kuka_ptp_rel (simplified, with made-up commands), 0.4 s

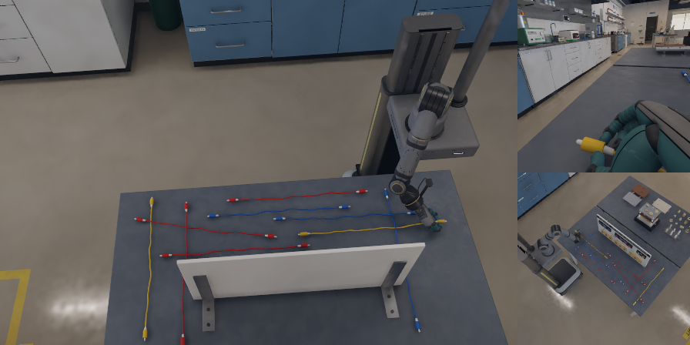R joints 31 40 -1 119 91 54 -93, 458 -31 18, 1 73 -68, 100 -2 -1, 4, tips 15 26 90, 16 46 92, 5 38 61. Torso joints 574. Base. Camera 1186 -671 1574, -54 0 -84, 6 100 -3

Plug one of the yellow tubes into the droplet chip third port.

PTP_REL {A1 -1.19, A2 -13.54, A3 -1.24, A4 2.35, A5 -7.73, A6 1.22, A7 13.61}
GRIP(0.0)
SET_thumb({thumb_x -0.1, thumb_y -3.4, thumb_z 1.8})
SET_index({index_x -0.4, index_y 2.0, index_z 2.6})
SET_middle({middle_x 0.0, middle_y 1.0, middle_z -2.1})
